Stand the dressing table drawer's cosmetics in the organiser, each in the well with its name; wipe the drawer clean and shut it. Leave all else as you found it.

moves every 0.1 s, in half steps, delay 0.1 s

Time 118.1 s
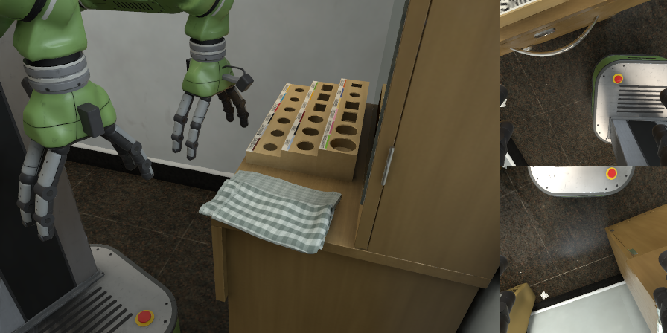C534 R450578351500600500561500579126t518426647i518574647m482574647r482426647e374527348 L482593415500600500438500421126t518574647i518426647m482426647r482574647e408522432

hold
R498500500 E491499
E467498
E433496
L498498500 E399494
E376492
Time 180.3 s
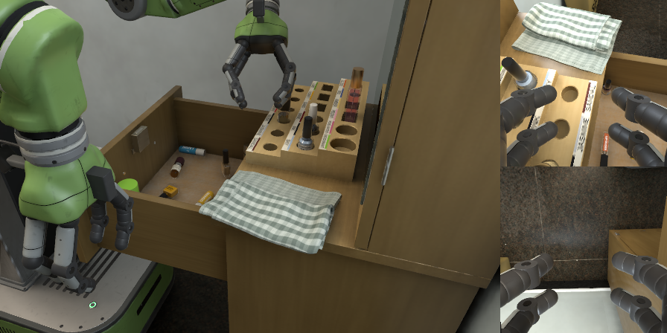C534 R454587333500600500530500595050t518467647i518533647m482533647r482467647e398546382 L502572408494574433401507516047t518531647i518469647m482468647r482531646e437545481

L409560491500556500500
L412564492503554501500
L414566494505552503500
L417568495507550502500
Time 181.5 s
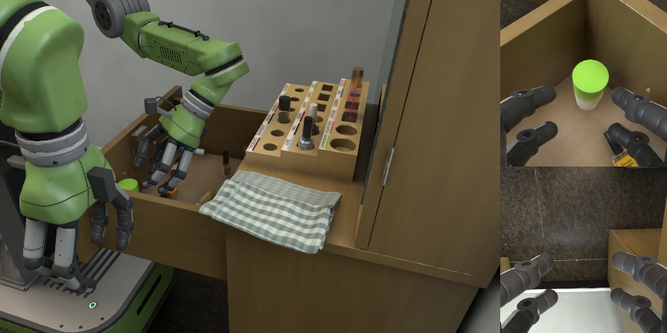C534 R454587333500600500530500595050t518467647i518533647m482533647r482467647e398546382 L452612406443576469453500588047t518531647i518468647m482468647r482531646e430553475

hold
hold
hold
L493506498
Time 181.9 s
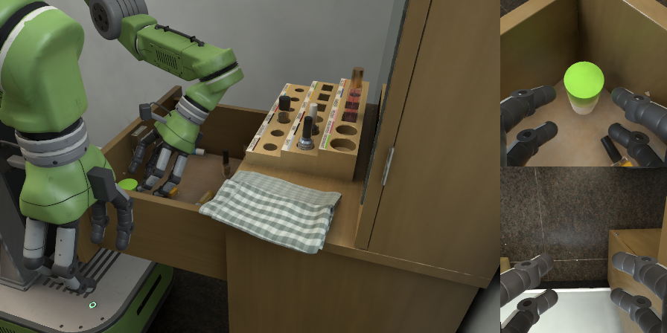C534 R454587333500600500530500595050t518467647i518533647m482533647r482467647e398546382 L450614406443576470454501589047t518531647i518468647m482468647r482531646e429554475

L488512495
L486518494
L486518494
L486518494502500499500
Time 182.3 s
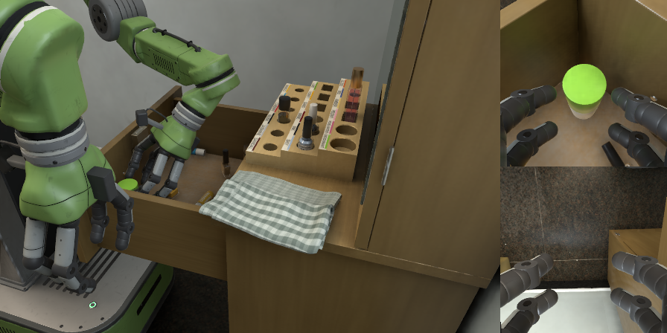C534 R454587333500600500530500595050t518467647i518533647m482533647r482467647e398546382 L448617405443576470454500589047t518531647i518468647m482468647r482531646e428554475

L488514495
L493508498
hold
hold
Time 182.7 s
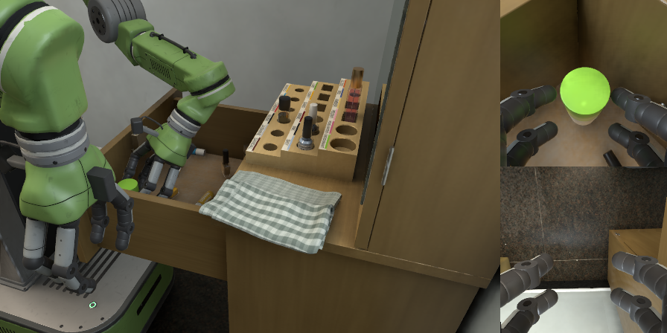C534 R454587333500600500530500595050t518467647i518533647m482533647r482467647e398546382 L446620404443577471454500589047t518531647i518468647m482468647r482531646e428555475

hold
Lt500495500i500506500m500505500r500495500
hold
Lt500495500m500505500
Lt500495500i500506500m500505500r500495500
Lt500495500i500506500m500505500r500496500
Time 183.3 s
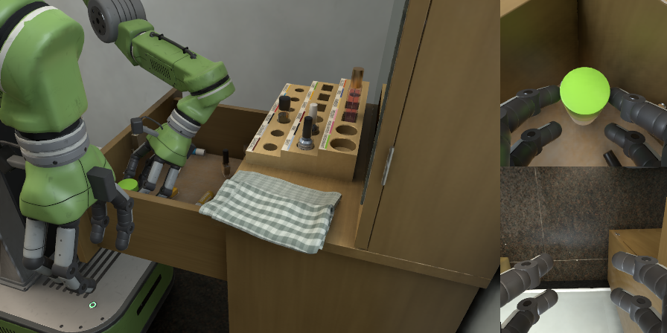C534 R454587333500600500530500595050t518467647i518533647m482533647r482467647e398546382 L446620404443577470454500589037t518526647i518474647m482473647r482527646e427555475

Lt501500500i500501499m500505500r500496500
Lt500501500m500505500r500496500
Lm500505500r500496500
Li500501500m500505500r500496500
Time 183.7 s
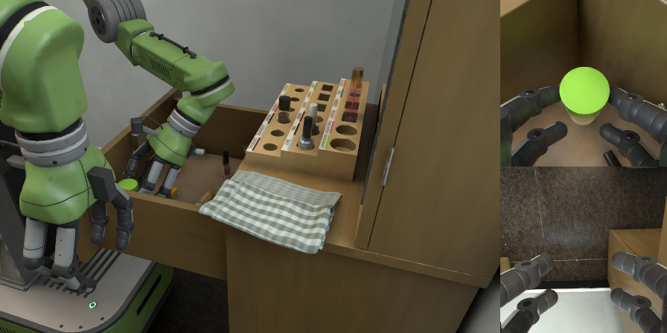C534 R454587333500600500530500595050t518467647i518533647m482533647r482467647e398546382 L446620404443577470454500589036t519526647i518474647m482478647r482523646e428555475

Li500500501m500505500r500496500
Lm500505500r500496500
Lm500505500r500496501
Li500500499m500505500r500496500
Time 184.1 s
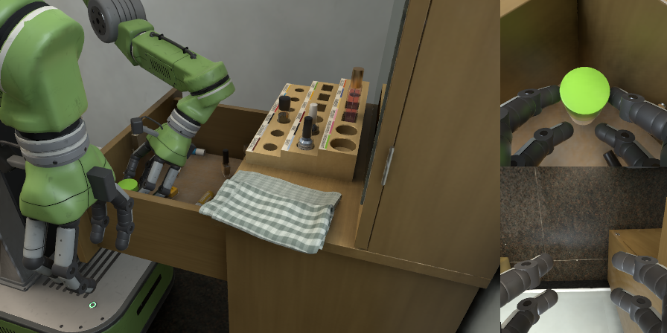C534 R454587333500600500530500595050t518467647i518533647m482533647r482467647e398546382 L446620404443577470454500589037t518526647i518474647m482484647r482518646e427555475

Lm500505500r500495500
Lm500505500r500494500
Lm500505500r500495500
Lm500505500r500495500
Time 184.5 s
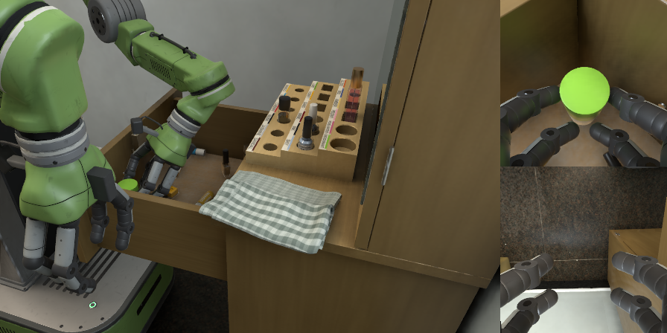C534 R454587333500600500530500595050t518467647i518533647m482533647r482467647e398546382 L446620404443577470454500589037t518526647i518474646m482490647r482513647e427555475

Lm500505500r500494500
Lr500495500
Lt500495499i500505499m500505498r500495498
Lt500487496i500516496m500515492r500485492
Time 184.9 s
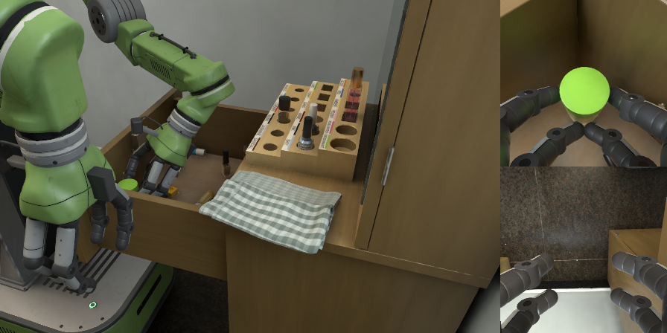C534 R454587333500600500530500595050t518467647i518533647m482533647r482467647e398546382 L446620404443577470454500589037t518526647i518474646m482494647r482508647e427555475

Lt500481493i500526491m500524485r500476486
Lt500480492i500528489m500526483r500475484
Lt500480493i500528489m500526484r500474485
hold
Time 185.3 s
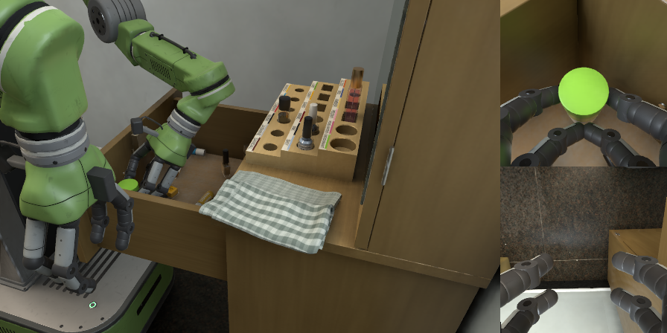C534 R454587333500600500530500595050t518467647i518533647m482533647r482467647e398546382 L446620404443577471454500589031t518523646i518476646m482496646r482506646e427555475

Lr500475485
hold
L503488501
L512470498498498501500
L528446495496494499500
L548428491491486497500
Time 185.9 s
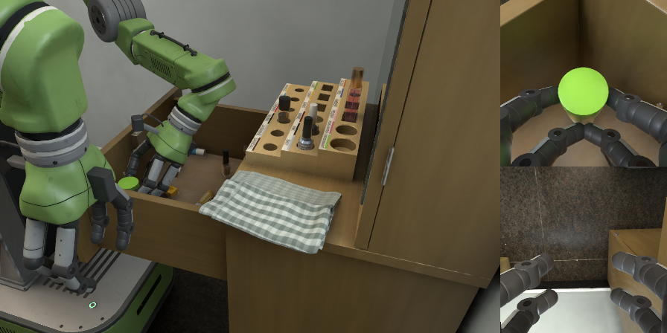C534 R454587333500600500530500595050t518467647i518533647m482533647r482467647e398546382 L447617403443577470453500588031t518523646i518476646m482496646r482506646e428554475

L560416490484476497500
L563414488480464498500
L563412486480454502500
L562414483481448506500
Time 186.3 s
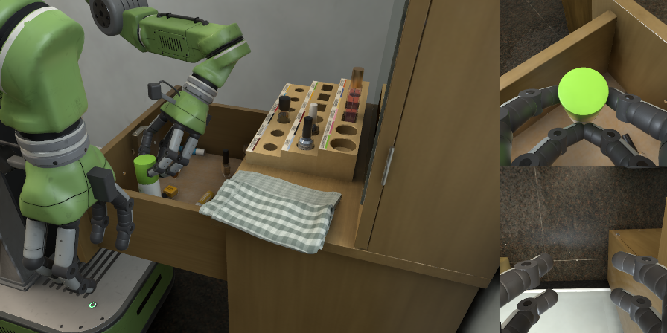C534 R454587333500600500530500595050t518467647i518533647m482533647r482467647e398546382 L459601400451574454439509579031t518523646i518476646m482496646r482506646e429552477

L560414479482446510500
L562416476486444515500
L562418472491442519500
L561420468496442522500
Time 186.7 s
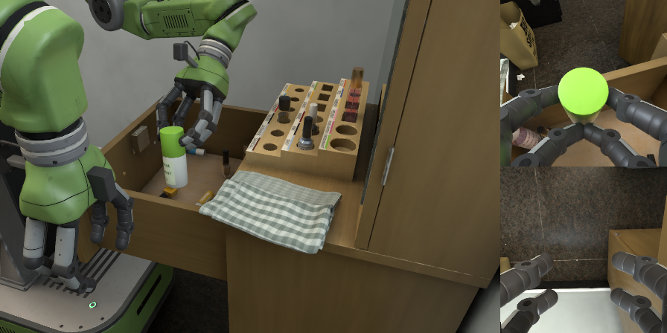C534 R454587333500600500530500595050t518467647i518533647m482533647r482467647e398546382 L472583395469565430413512549031t518523646i518476646m482496646r482506646e427550481

L565422467503442522500
L571426467507442523500
L580434467513440521500
L587444469516438518500e538466461
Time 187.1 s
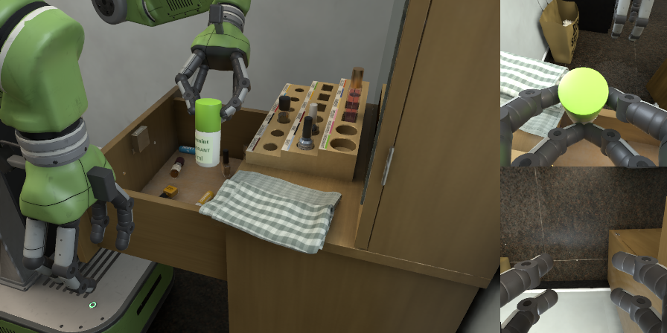C534 R454587333500600500530500595050t518467647i518533647m482533647r482467647e398546382 L487567388490562423401496510031t518523646i518476646m482496646r482506646e431545479

L593456475518438511500e539466456
L596470480520438504500e539466452
L602480491520440498500
L603492501518444492500
